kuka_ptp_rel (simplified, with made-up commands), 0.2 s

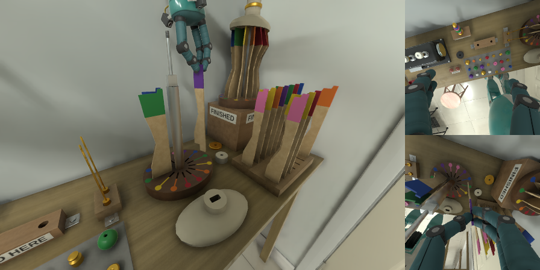R joints 110 38 -83 60 -78 104 -81, 553 -141 1056, -12 -17 -98, 58 -81 7, 0, tips 0 -9 144, 12 6 146, -12 7 146. L joints 93 97 -54 121 -64 102 -39, 340 322 1126, 1 0 -100, 0 -100 0, 126, tips 0 75 145, 12 -74 147, -12 -74 147. Torso joints 474. Base. Head -19 27. Camera 194 -30 1055, 84 -29 -45, -32 -95 0

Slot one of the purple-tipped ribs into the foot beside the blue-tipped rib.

R: PTP_REL {A1 1.27, A2 -8.08, A3 -0.23, A4 -9.58, A5 -1.49, A6 0.23, A7 -7.18}
R: GRIP(0.6)
L: PTP_REL {A1 0.04, A2 0.08, A3 0.04, A4 0.14, A5 0.07, A6 -0.01, A7 0.08}
